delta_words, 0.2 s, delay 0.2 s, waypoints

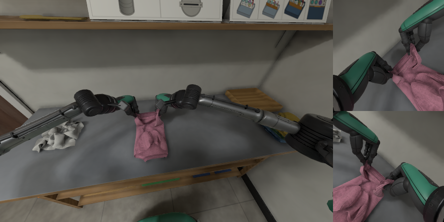R -31 367 391, -27 96 10, -49 -22 84, 0, tips 15 36 123, 21 49 125, 3 45 124, -12 47 122, -28 49 109. L -137 370 381, 24 96 16, -25 22 -94, 0, tips 14 -39 124, 22 -50 125, 4 -46 125, -13 -47 122, -28 -49 110. Base. Head -9 34. Camera 1283, 1 68 74, 100 -2 0

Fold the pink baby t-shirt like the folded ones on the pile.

R near 10 tipnear 1t505534483i497480489m502493495l500500500 L near 10 tipnear 1t505466482i497521490m501508495r500500500l500500500 B500500500 E499500
